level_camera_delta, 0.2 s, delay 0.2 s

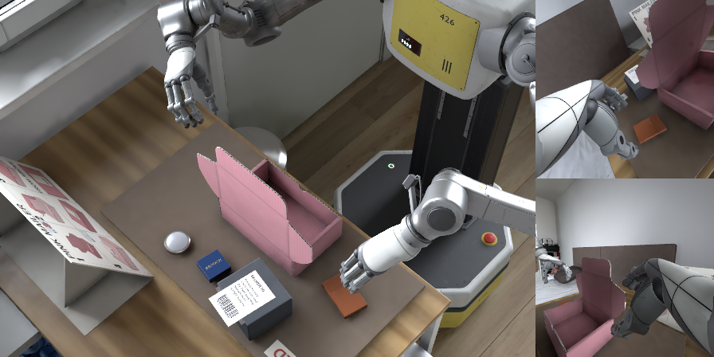R -185 1362 1138, 44 66 -60, -36 -48 -80, 77, tips 11 4 134, 25 98 135, 6 98 135, -11 98 131. L 146 1425 785, -8 98 15, 88 0 47, 77, tips 11 -4 134, 25 -98 136, 6 -98 135, -11 -99 131. Base. Camera 1591, -3 82 57, 100 4 0

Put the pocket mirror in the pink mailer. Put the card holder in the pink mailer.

R501500499500500500499t500500500i500500500m500500500r500500500 L501500499500500500501t500500500i500499500m500499500r500500500 B513463510
